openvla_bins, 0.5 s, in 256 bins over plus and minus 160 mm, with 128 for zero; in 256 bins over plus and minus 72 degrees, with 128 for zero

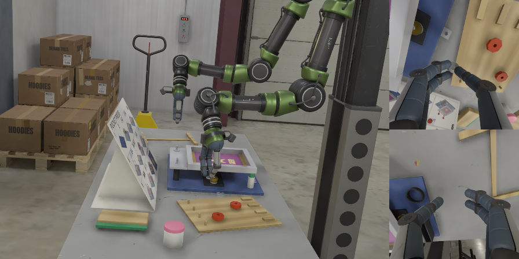R -75 -49 1992, -8 96 25, -5 -25 97, 40, tips 0 -29 145, 12 28 147, -12 28 146. L 51 141 1480, -8 97 24, 42 25 -87, 5, tips 0 9 146, 12 -14 147, -12 -11 147. Base. Camera 587, 8 -97 -24

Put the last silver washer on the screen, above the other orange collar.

128 128 128 128 128 128 82 128 128 128 128 128 128 128 128 128 70 89 185 126 152 134 0 128 128 128 128 128 128 128 128 128 128 128 128
